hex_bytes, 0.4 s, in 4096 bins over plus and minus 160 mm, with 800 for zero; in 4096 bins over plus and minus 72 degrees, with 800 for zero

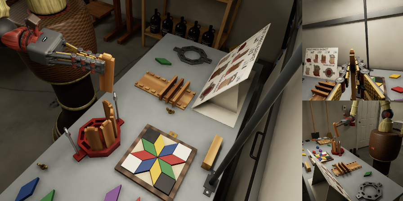R -133 371 456, 96 19 -20, -22 9 -97, 11. Base. Camera 719, 2 75 66, 100 -3 0

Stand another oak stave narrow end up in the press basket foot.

737B624E55C38FC7CFFFF800800800
